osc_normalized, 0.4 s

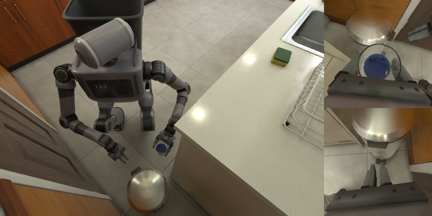R 427 27 389, 34 43 -84, 79 -62 0, 14. L 389 253 448, 56 -43 -71, -61 -79 0, 82. Camera 700 244 1427, -54 3 -84, 4 100 1

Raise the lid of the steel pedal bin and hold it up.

[0.047, 0.057, -0.120, 0.046, -0.045, -0.021, 0.70, 0.000, 0.000, 0.000, 0.000, 0.000, 0.000, -0.53]
